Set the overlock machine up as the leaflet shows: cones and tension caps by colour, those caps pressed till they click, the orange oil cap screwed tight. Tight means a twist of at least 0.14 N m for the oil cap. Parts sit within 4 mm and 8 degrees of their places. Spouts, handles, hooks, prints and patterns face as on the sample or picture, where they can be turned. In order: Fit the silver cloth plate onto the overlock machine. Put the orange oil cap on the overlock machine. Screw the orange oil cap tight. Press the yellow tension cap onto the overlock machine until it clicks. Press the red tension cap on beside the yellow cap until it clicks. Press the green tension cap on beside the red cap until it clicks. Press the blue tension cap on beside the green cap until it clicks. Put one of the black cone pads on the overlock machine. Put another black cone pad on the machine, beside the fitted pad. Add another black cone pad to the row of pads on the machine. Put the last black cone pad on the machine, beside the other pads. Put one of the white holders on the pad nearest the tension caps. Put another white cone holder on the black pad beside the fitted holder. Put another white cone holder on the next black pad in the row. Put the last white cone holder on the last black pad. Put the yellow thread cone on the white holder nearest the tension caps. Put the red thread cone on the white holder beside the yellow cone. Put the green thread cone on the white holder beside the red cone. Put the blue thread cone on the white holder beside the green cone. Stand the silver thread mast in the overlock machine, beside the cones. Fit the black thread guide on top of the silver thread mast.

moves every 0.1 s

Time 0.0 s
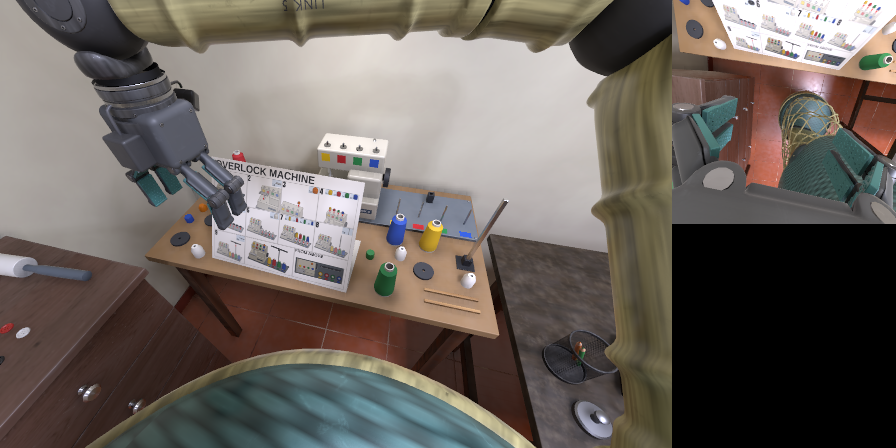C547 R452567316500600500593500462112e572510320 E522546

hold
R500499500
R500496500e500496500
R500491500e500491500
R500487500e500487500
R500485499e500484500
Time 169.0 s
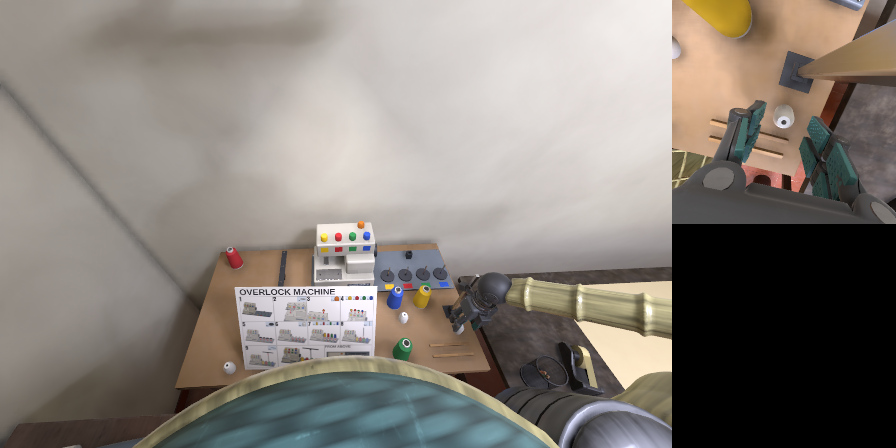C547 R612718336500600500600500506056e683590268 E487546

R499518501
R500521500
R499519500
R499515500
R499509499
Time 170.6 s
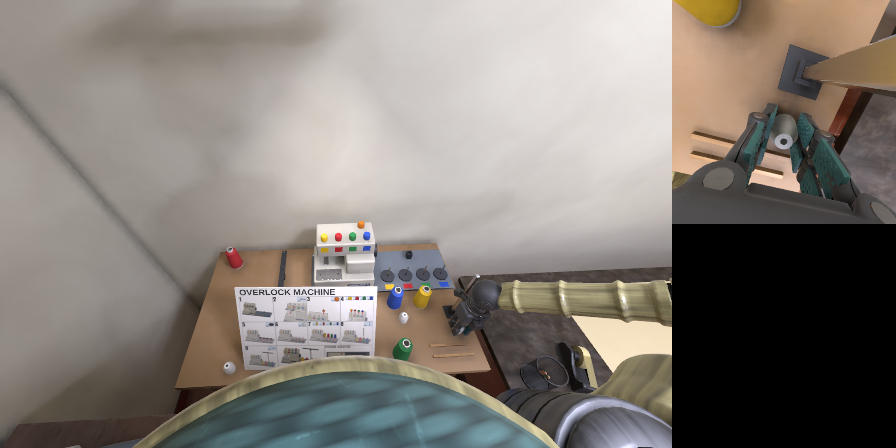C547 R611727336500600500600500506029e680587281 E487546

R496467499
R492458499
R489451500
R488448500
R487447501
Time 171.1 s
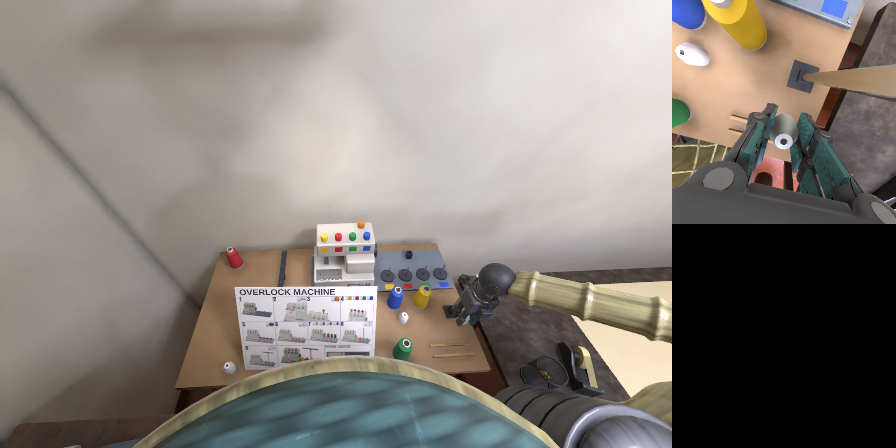C547 R608704336500600500600500505029e684594259 E487546

R483450502
R473460504
R463473508
R458488511
R458499514
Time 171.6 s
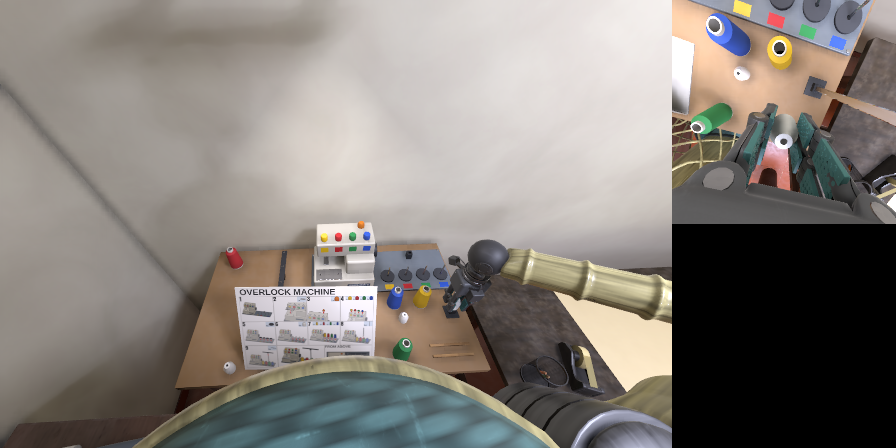C547 R592686340500600500600500505029e682589271 E487546

R461504517
R463506520
R462507524
R462508531
R464508538e463484563
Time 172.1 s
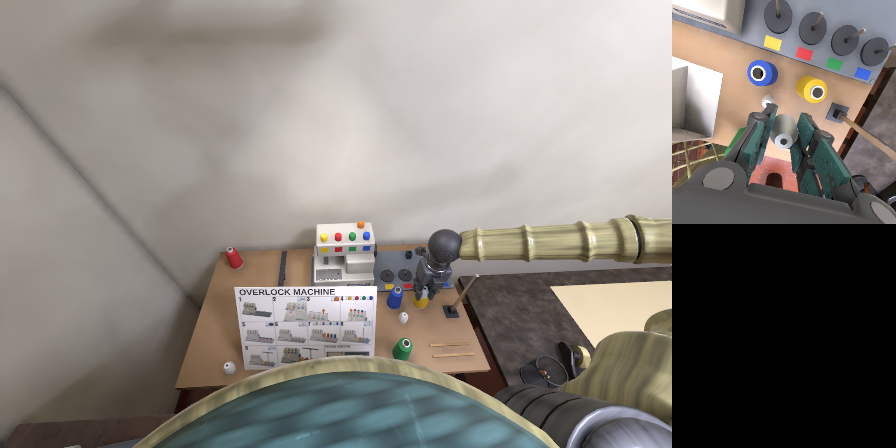C547 R571689352500600500600500505029e668574310 E487546

R468508543e464490554
R474509545e464493547
R480512548e467497540
R484515549
R489519546
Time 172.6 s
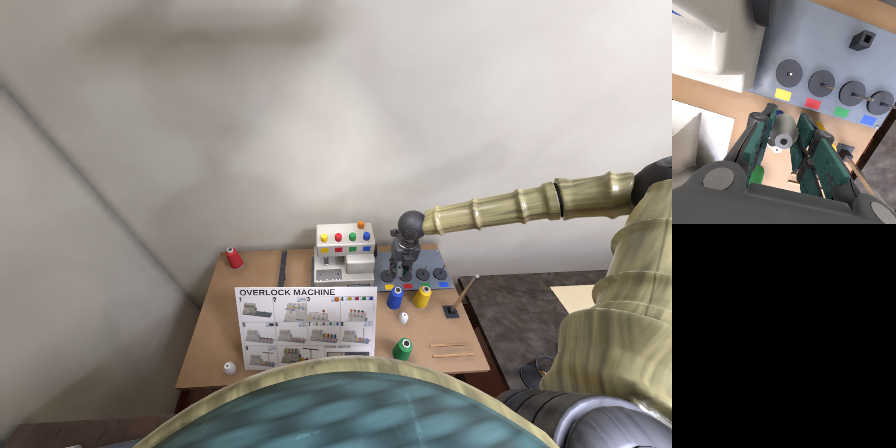C547 R558697377500600499600500505029e648571336 E487546

R493521539
R497520527
R499517515
R501511506
R501505502
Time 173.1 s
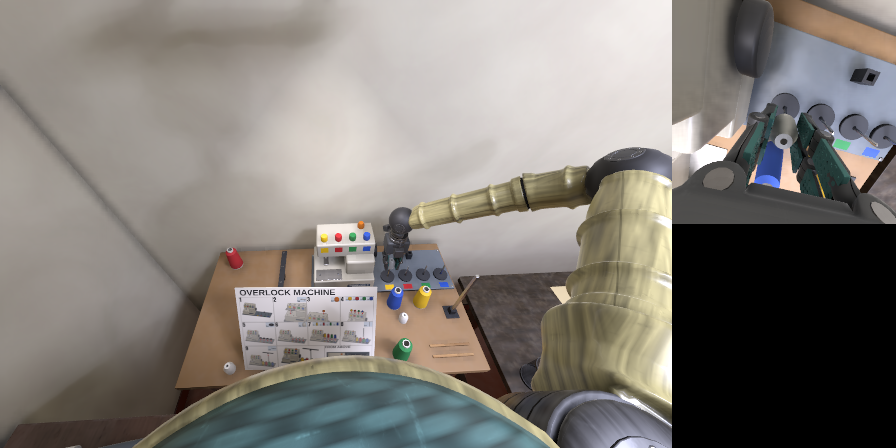C547 R556706390500600500600500505029e639574344 E487546

hold
hold
hold
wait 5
R500504500
R500509500
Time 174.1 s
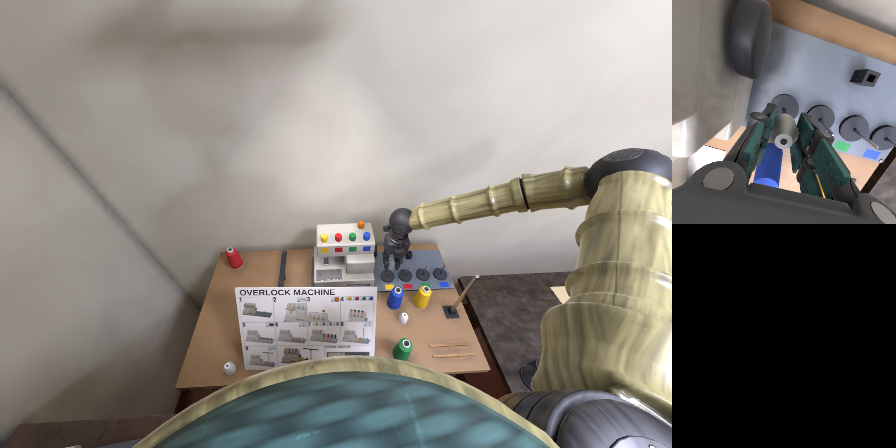C547 R556707390500600500600500505029e638575345 E487546

R500512500
R500513500
R500519500
R499525500e494515506
R499526500
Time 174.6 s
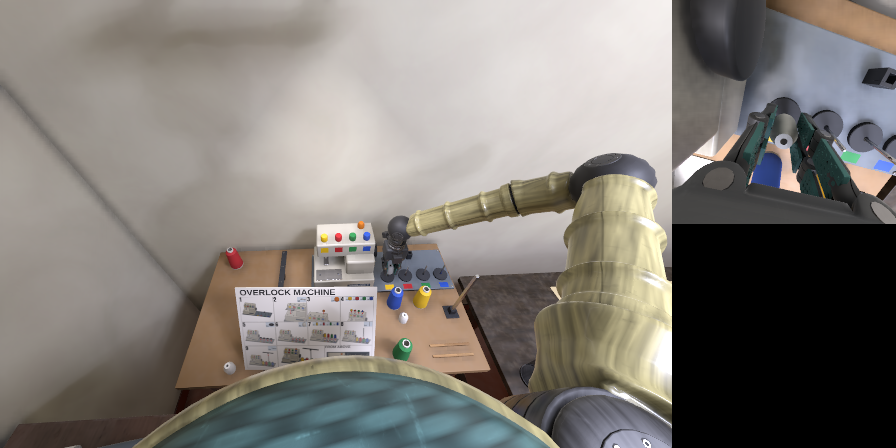C547 R556717390500600500600500505029e635580348 E487546

R500523500
R500514499
R500507499501500500514
hold
hold
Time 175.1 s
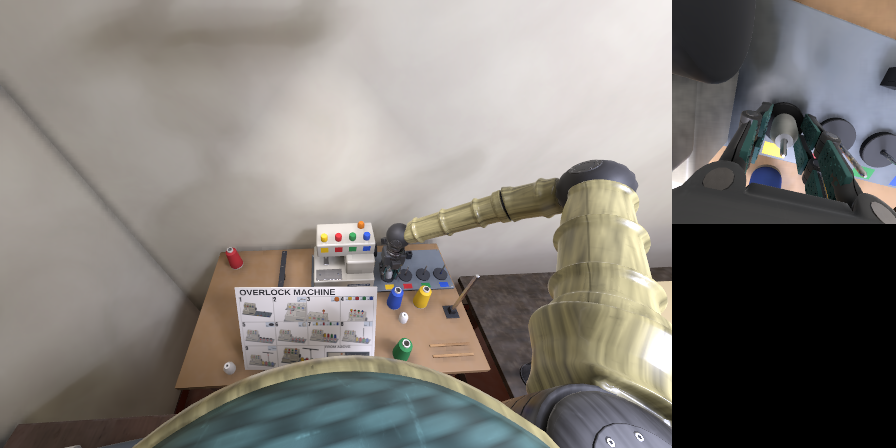C547 R556724390500600500600500506043e633583349 E487546

hold
hold
hold
R499489500
R499477499
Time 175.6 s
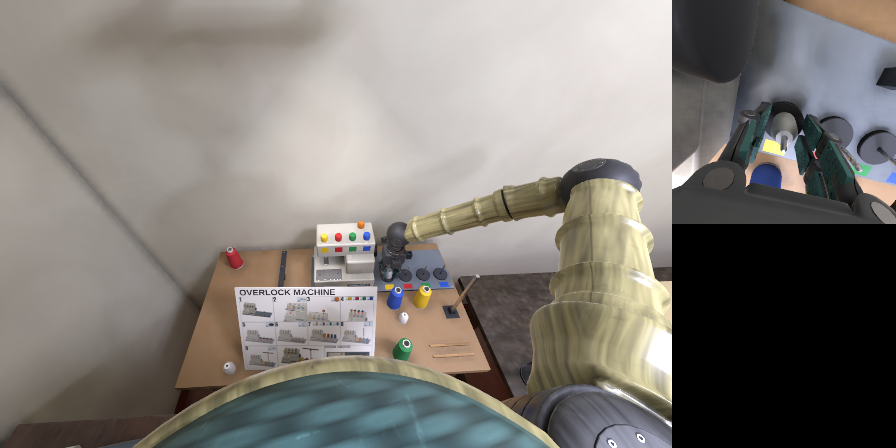C547 R556721390500600500600500506043e633582349 E487546

R500466495500499500500
R502460488499498500505e519483484
R503456480500497500500
R504457472500496500509
R506464463499496500500
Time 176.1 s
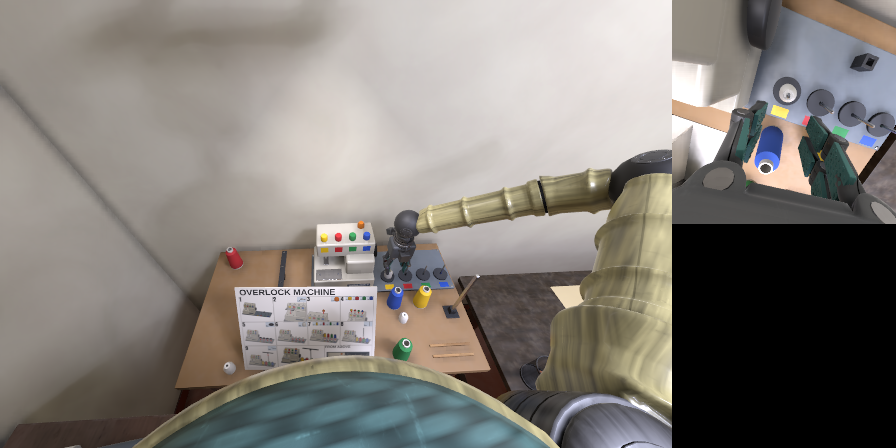C547 R558699380499600501599501511053e645572339 E487546

R507474456499496499500
R508489451499496499500e525501473
R508503448499496500500e523511474
R509517451500495500500
R508527457500495500500
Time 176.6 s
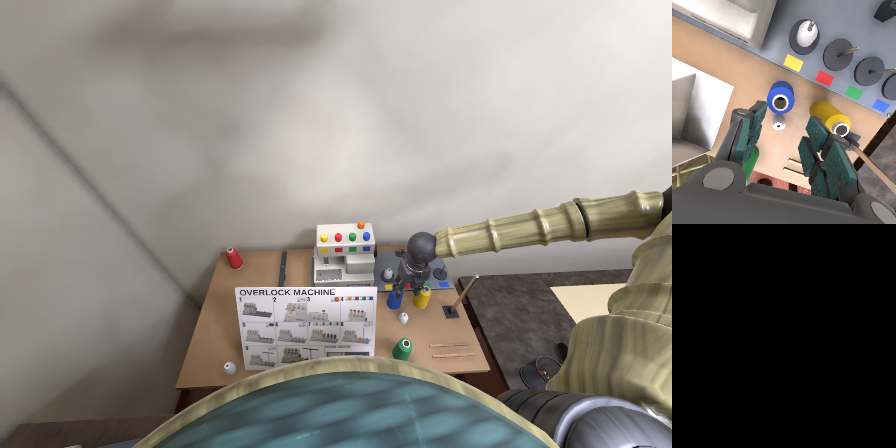C547 R562700354500600501598500519053e657574325 E487546

R505535469499496500500
R502538479499497499500
R501533489
R501523495
R501512498e498508502
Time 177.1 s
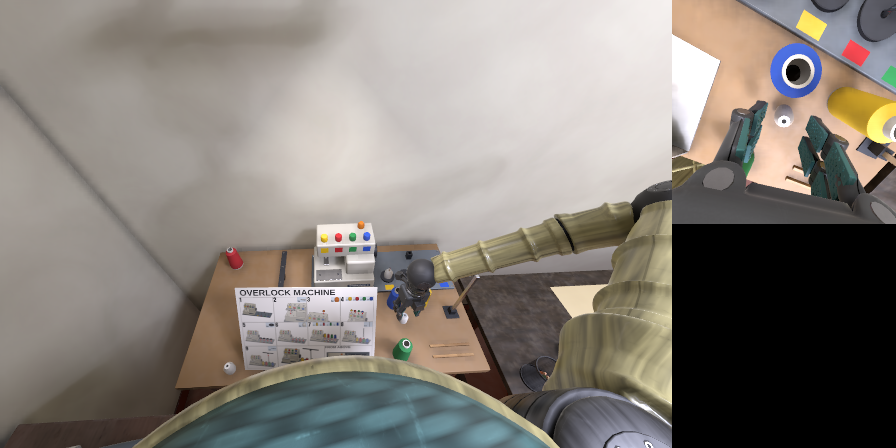C547 R564716346500600500597500522053e654580329 E487546

R499505499
hold
R499500500500499500500
hold
hold
hold
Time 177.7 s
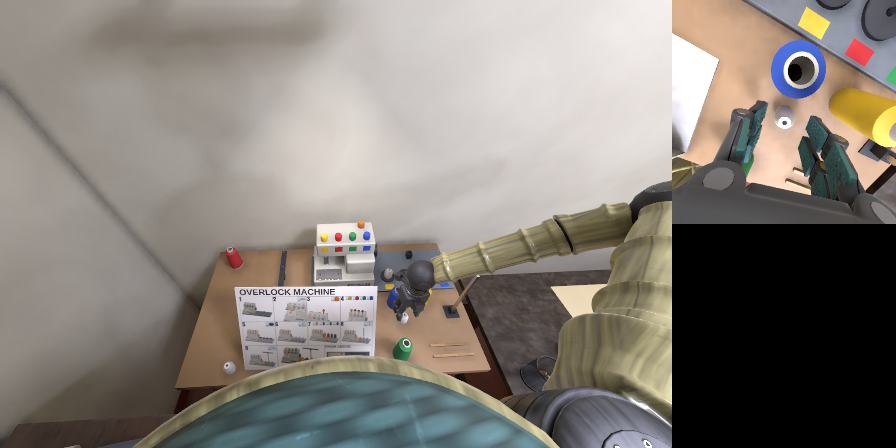C547 R564717346500600500597500523053e654581329 E487546

R501508499
R501516499
R500521499
R499520500
R500514500
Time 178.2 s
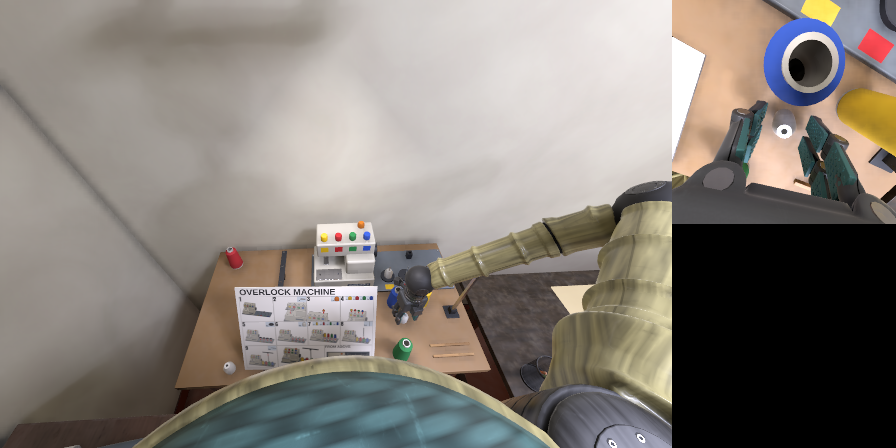C547 R564725345500600500597500523053e650585333 E487546

R500506500
R500502500
hold
hold
R499500499500501500466
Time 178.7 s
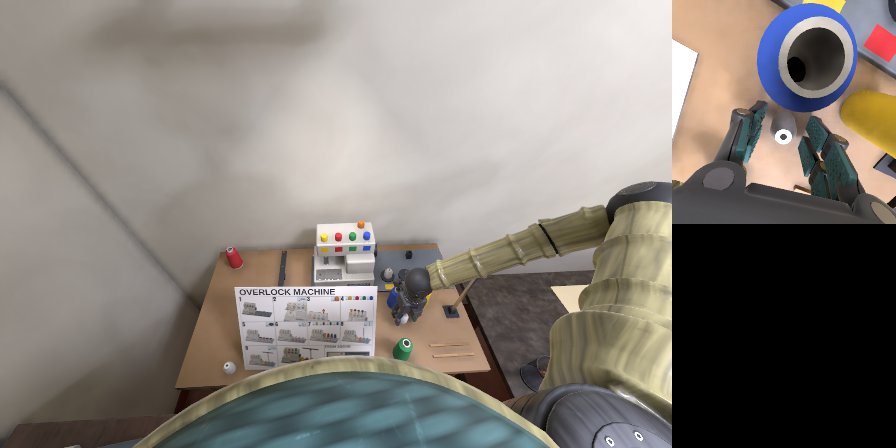C547 R564727346500600500597500523053e650585334 E487546

hold
hold
R500499500
hold
hold
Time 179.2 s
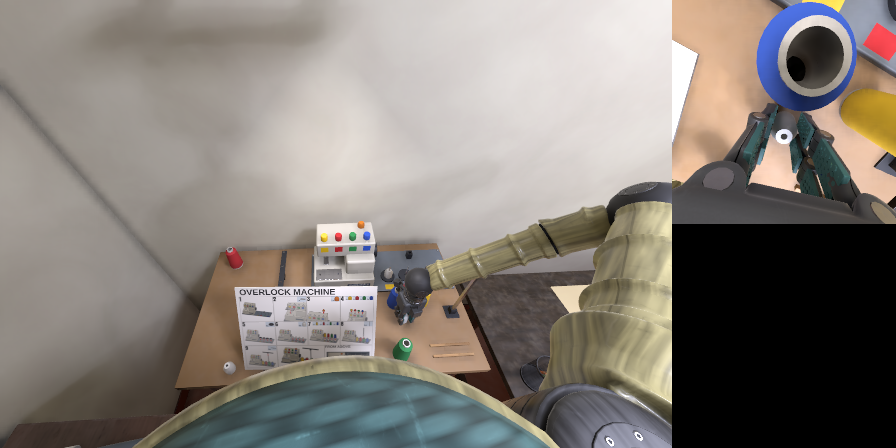C547 R564727346500600500597500522029e650585334 E487546

R499495500e504500496
R499485500
R500474501
R501463504500502500500
R502455507500503500500e518481478
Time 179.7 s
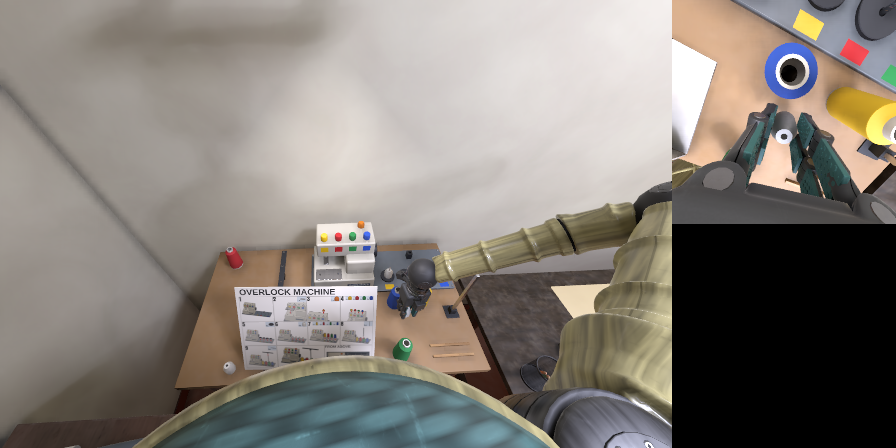C547 R565713347500600500598500520029e655580329 E487546

R502450510500504500500e519483475
R504452517500504500500e515485478
R506458526500504500500e510486484
R507471537499504499500e504489495
R509486546499504499500
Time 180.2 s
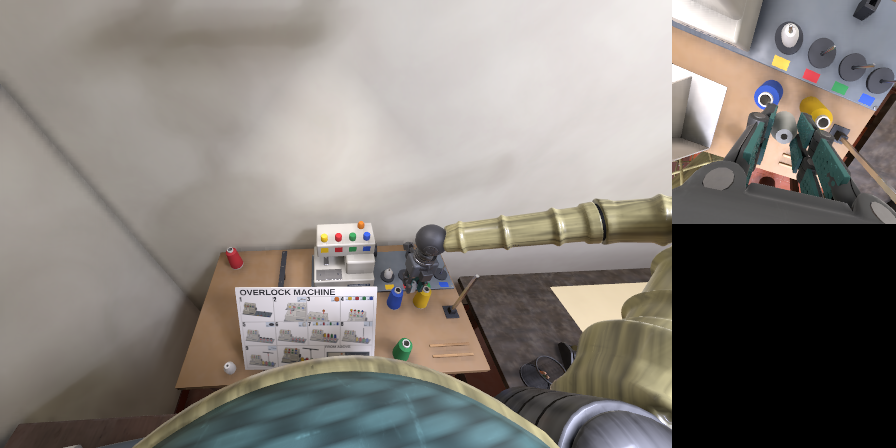C547 R568693361500600500599500513029e662573319 E487546

R511501550500504500500
R512510551501504500500
R511514548501503500500
R509516544501503500500
R507516534501503500500
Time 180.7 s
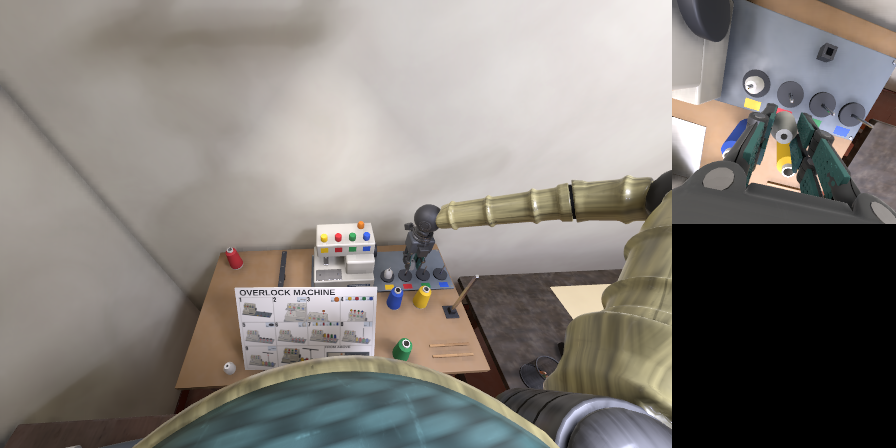C547 R574700387500600499600500507029e654572329 E487546

R504516521
R502513509
R501507503
R499503500
hold
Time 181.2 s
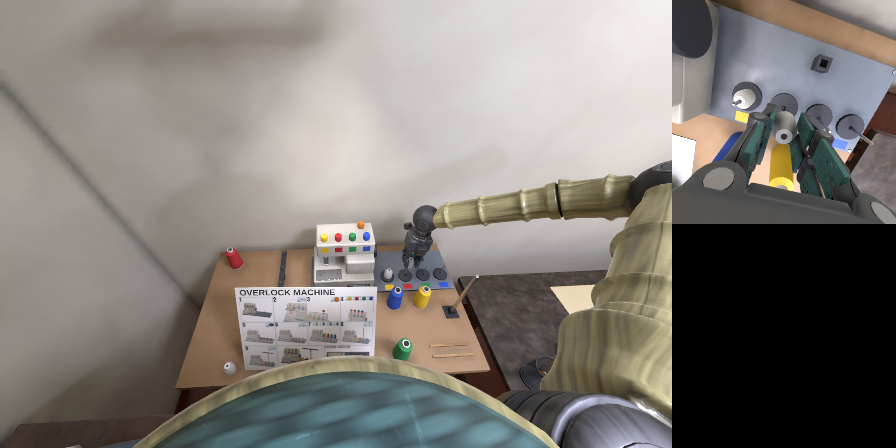C547 R575705391500600500600500506029e650573333 E487546

hold
hold
hold
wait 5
R500504499
R500509499e497506503
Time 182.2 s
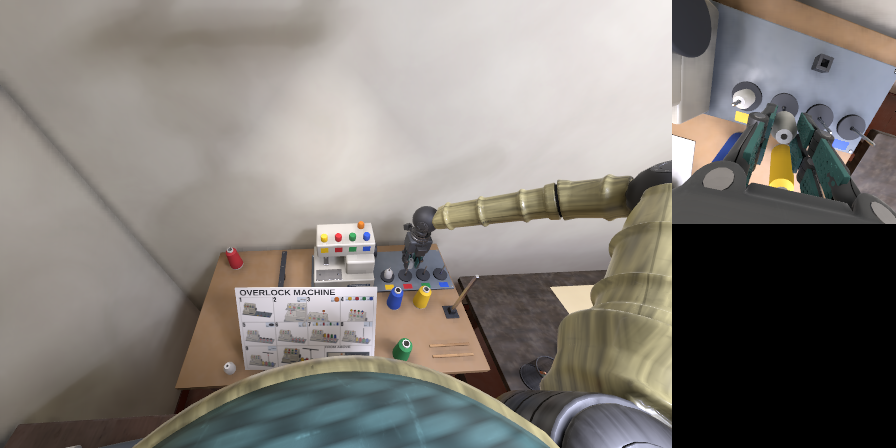C547 R575706391500600500600500506029e650573334 E487546

R499511500e498506503
R499512500e497507504
R500519500
R500526499
R500525500
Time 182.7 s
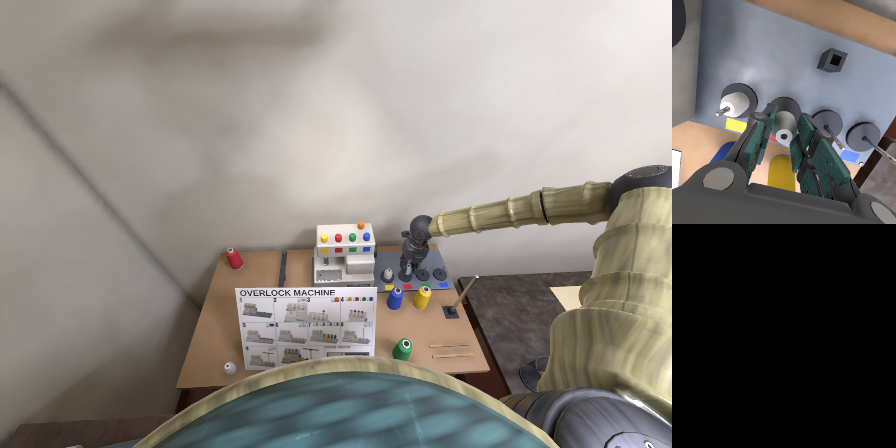C547 R575717391500600500600500506029e647579337 E487546

R499523499
R499515499
R500507499500501500514
R499501500
R499500500
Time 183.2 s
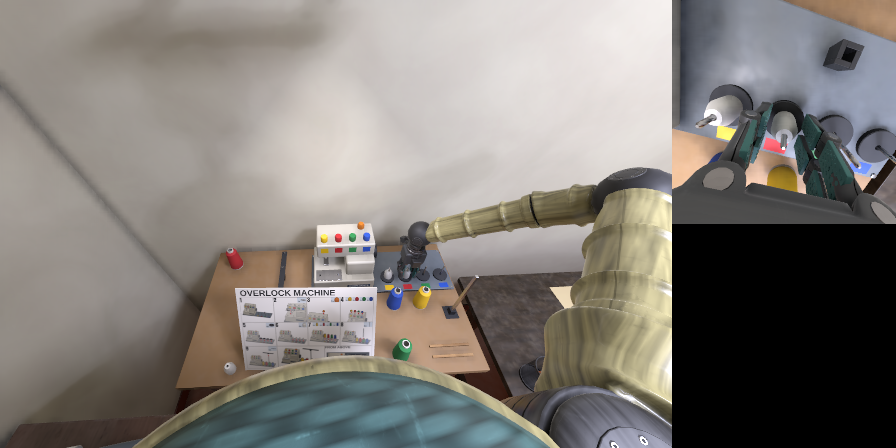C547 R575723391500600500600500505043e644582340 E487546

hold
hold
hold
R500488499
R499477499
R494467496
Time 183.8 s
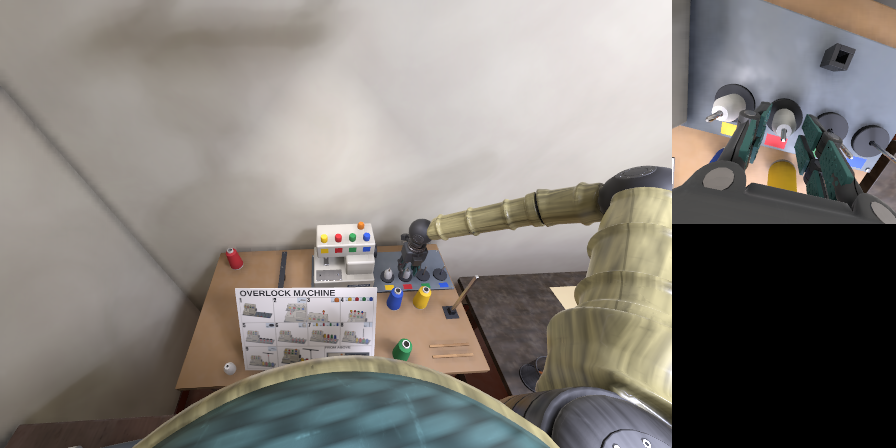C547 R574718391499600500600501505043e646579338 E487546

R489462492
R480459489
R472459485500500499503e503486496
R468461482
R465463481499500500504
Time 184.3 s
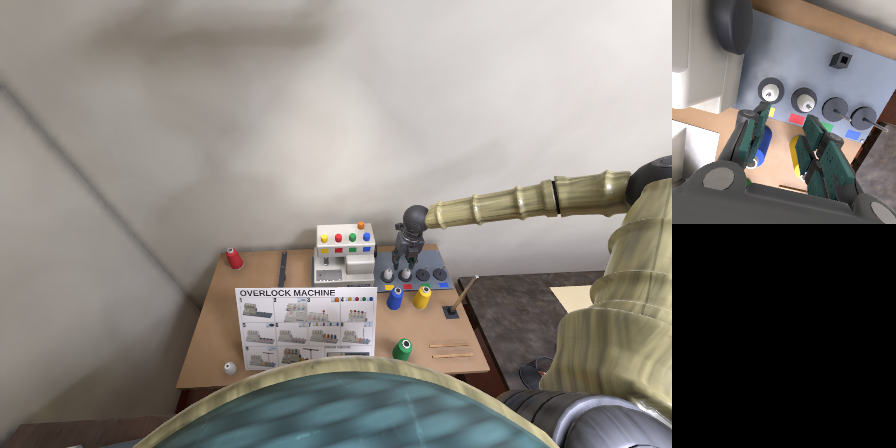C547 R563697384500600501600500505046e649571335 E487546

R460469480
R456476479
R452483480e475493522
R449490480500500500504
R449495481
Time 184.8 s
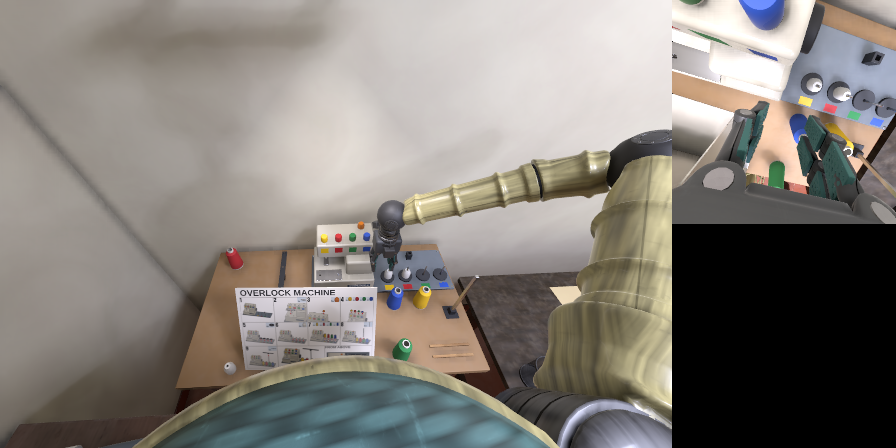C547 R539685373500600500600500505051e638565344 E487546

R448496482
R447497484e458500529
R447498486499500500503e456502528
R447498488e452501527
R446498490500499501500e453502524
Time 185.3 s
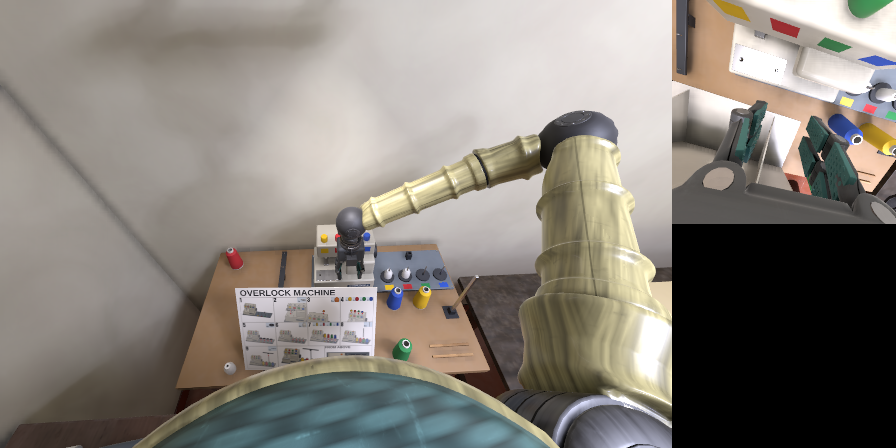C547 R510683365501600500600499505054e612564360 E487546

R446499492
R446499493
R446498496
R446499497e450505515
R446500499e450508512
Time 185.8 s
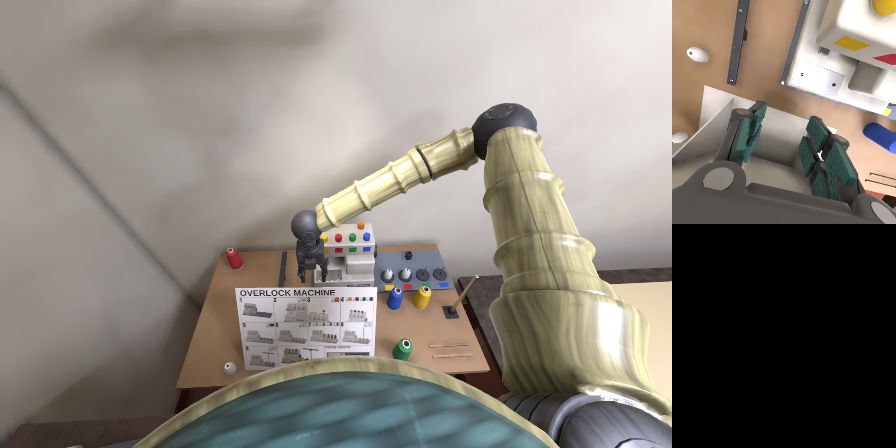C547 R480683362500600500600500506054e584565371 E487546

R446501501e451509510
R447502503
R446502505
R446506506
R447510508
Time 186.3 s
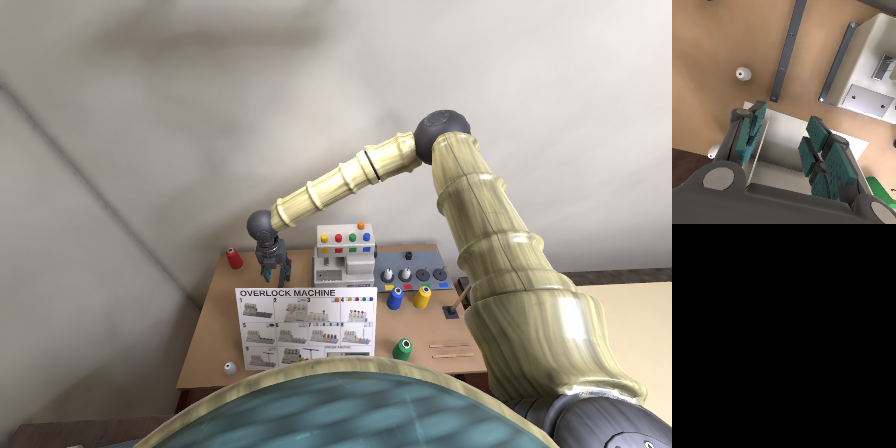C547 R450685364500600500600500506054e556570375 E487546

R451518509
R456526510
R465536509
R473543507e472538496
R480545506e478537495
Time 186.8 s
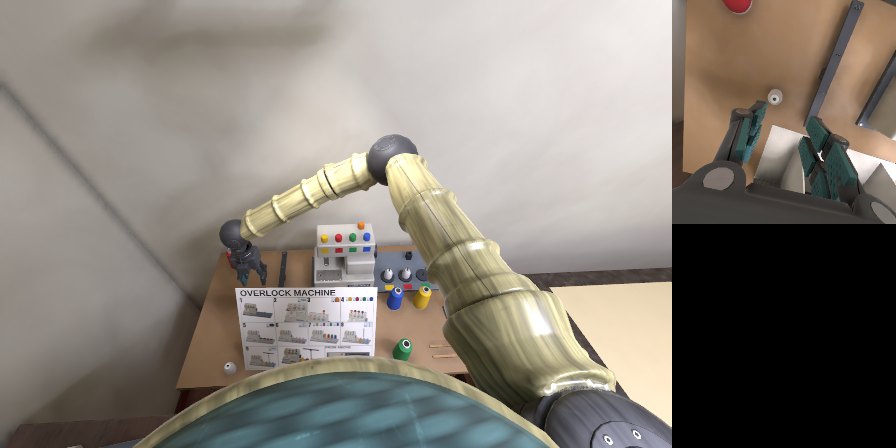C547 R428700368501600500600499506054e533584373 E487546

R486543505
R492534504
R497526501
R500514502
R501506501
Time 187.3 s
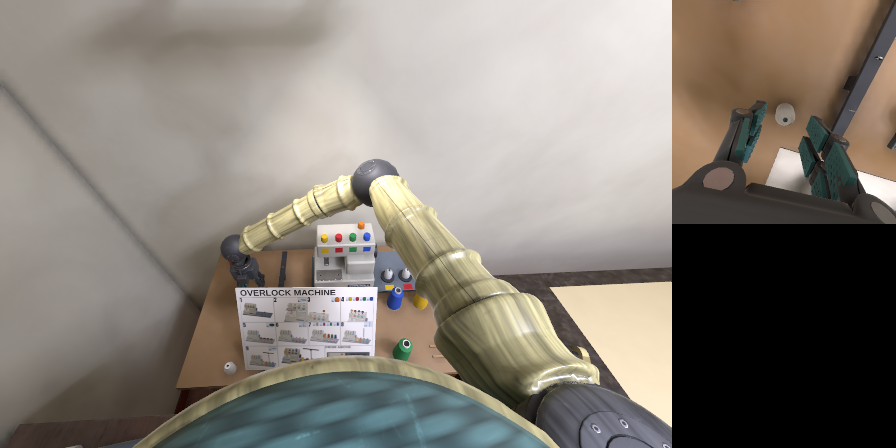C547 R423717369500600500600500506054e526596371 E487546

R501502500
hold
hold
hold
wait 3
R501500500
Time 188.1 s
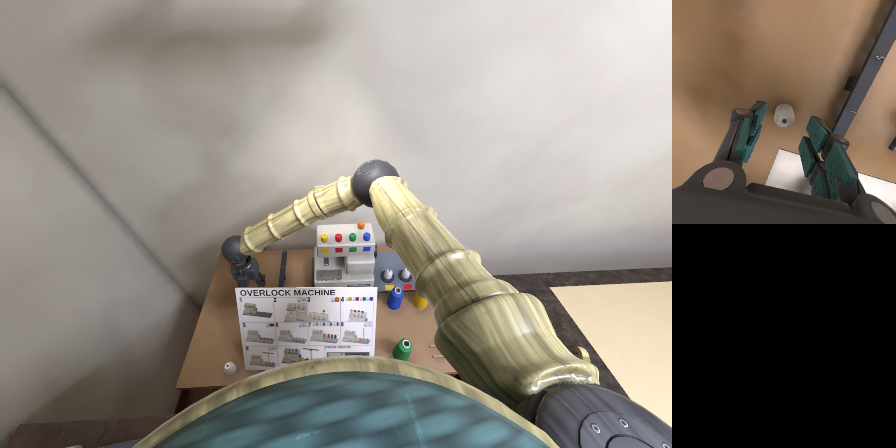C547 R423718370500600500600500506054e526597371 E487546

hold
hold
hold
R500507500
R500514500
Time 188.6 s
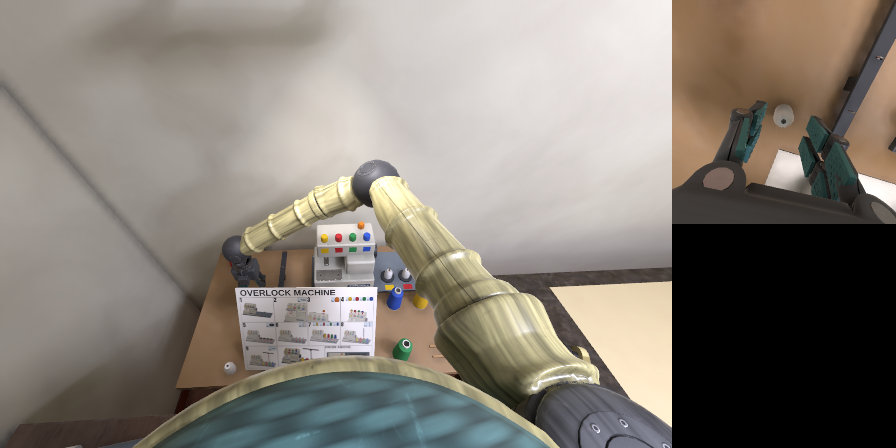C547 R424719370500600500600500506054e526597371 E487546

R500519500
R500521500500501500500
R500520500
R500516500
R500509500
